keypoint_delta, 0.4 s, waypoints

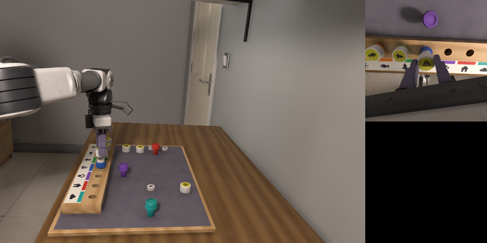R -232 354 822, 1 100 0, 41 0 -91, 32. Base. Camera 459, 2 28 96, 100 -9 0

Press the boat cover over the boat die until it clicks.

R499518500513501470487501529 B499500500
